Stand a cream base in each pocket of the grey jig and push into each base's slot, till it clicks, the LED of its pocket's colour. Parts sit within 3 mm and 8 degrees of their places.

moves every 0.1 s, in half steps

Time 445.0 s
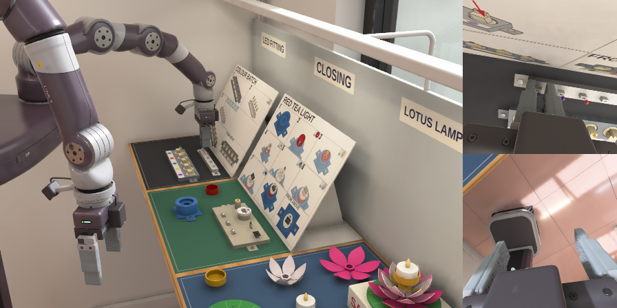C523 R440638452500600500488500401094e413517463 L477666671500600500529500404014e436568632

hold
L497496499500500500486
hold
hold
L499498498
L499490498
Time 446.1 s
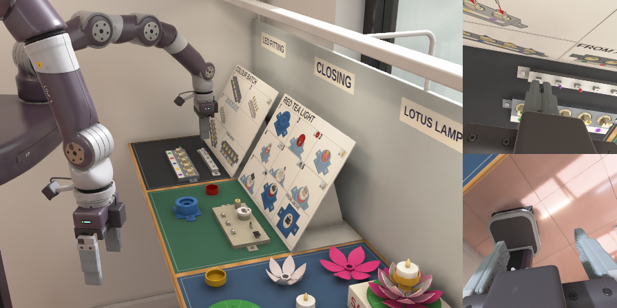C523 R440638452500600500488500401094e413517463 L476658670500600500529500404004e436560631

L471480450
L461488432
L457494427
L459496433
L468498449
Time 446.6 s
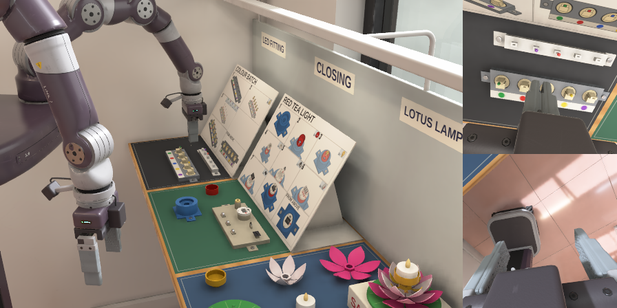C523 R440638452500600500488500401094e413518463 L467655653500600501529501404004e434544624

L478498464
L486498480
hold
hold
L499498498
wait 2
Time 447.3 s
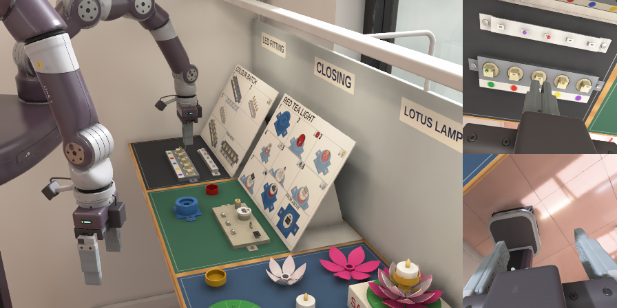C523 R440638452500600500488500401094e413517463 L464655648500600500529500404004e433542622

L499510498
L501522497
L499524498
L500522500
L499518498
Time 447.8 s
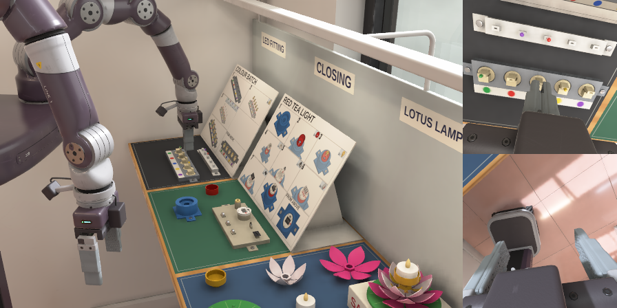C523 R440638452500600500488500401094e413517463 L465661648500600500529500404004e435546623

L499510498
L497508499
L497510499
L497512499
L499516498
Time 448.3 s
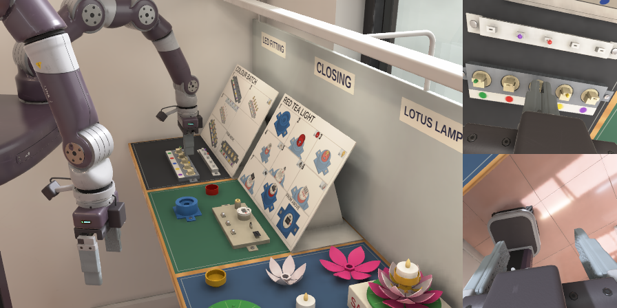C523 R440638452500600500488500401094e413517463 L465664648500600500529500404004e435549624

L498516497
L499510498
L497504499
hold
hold
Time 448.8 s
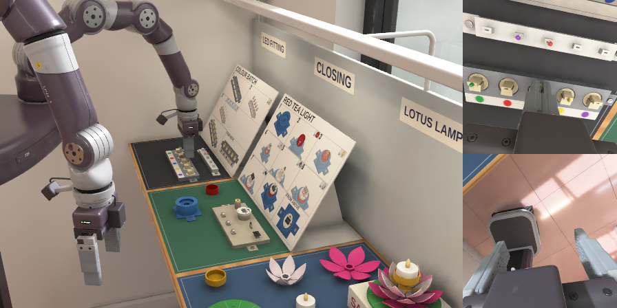C523 R440638451500600500488500401094e413518463 L465667648500600500529500404004e436551624

L499498498
L499492498
L497492499
L497494499
hold
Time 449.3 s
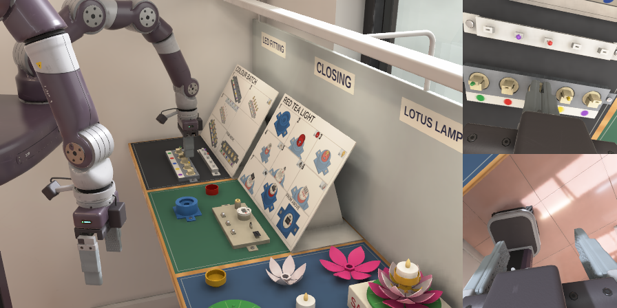C523 R440638452500600500488500401094e413517463 L465666648500600500529500404004e436550624

hold
L499500498
L499504498
hold
L497498499500500500512
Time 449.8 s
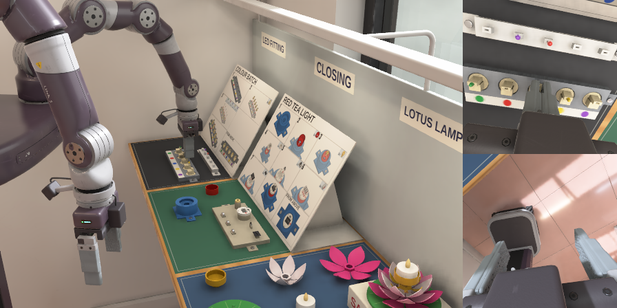C523 R440638452500600500488500401094e413517463 L465666648500600500529500404006e436551624

hold
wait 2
L499496498
L499486498
L503474501502500499508
L527472508
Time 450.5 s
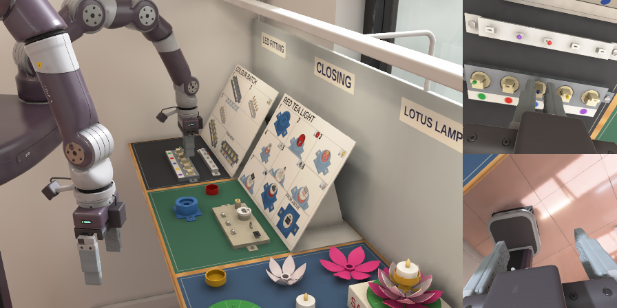C523 R440638452500600500488500401094e413517463 L465664648500600500529500404023e435549624

L551480514
L564490519
L565498521
L549506515
L527508508
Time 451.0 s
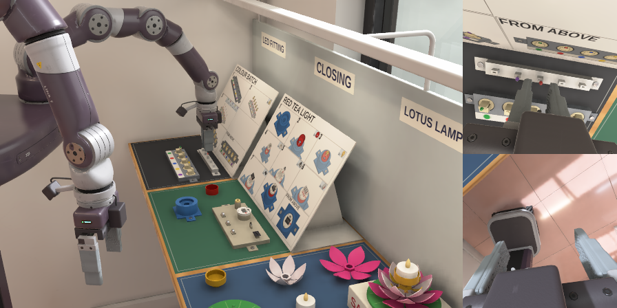C523 R440638452500600500488500401094e413517463 L481662653499600500529500404024e441557623

L509504503
hold
hold
hold
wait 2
L499498498
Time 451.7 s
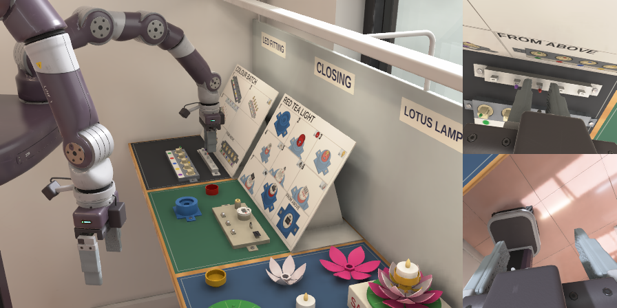C523 R440638452500600500488500401094e413517463 L482663654500600500529500404024e441559623

L500498500
hold
hold
L498504497500500500490
L498510497
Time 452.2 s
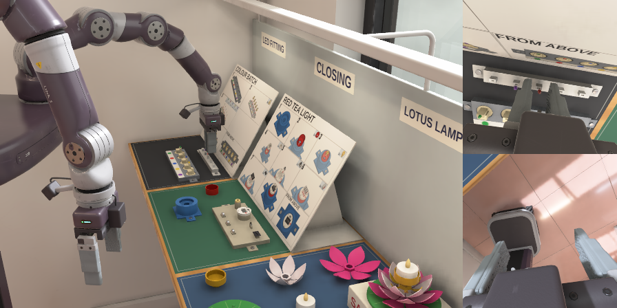C523 R440638452500600500488500401094e413517463 L482664653500600500529500404024e441559623

L499510498
L499508498
hold
hold
L497496499500500500486
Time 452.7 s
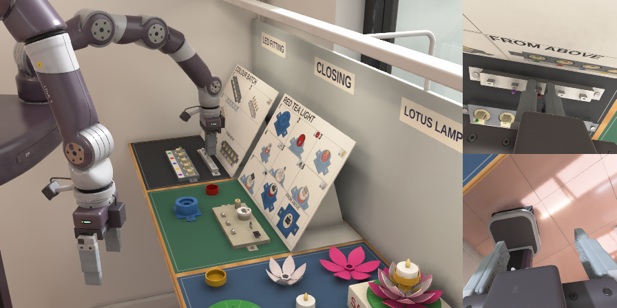C523 R440638452500600500488500401094e413517463 L482666653500600500529500404004e442561623

hold
L499496498
L499484498
L499470498
L497462499
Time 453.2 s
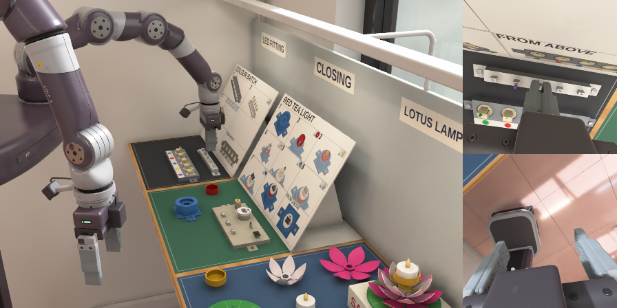C523 R440638452500600500488500401094e413517463 L482662653500600500529500404004e441559623

L493458500
L468464507
L443476515
L424486520
L417494523
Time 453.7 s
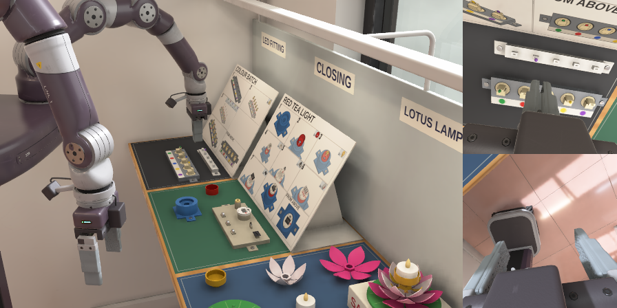C523 R440638452500600500488500401094e413517463 L469655657500600500529500404004e435548625

L432498518
L456498511
L479498505
hold
hold
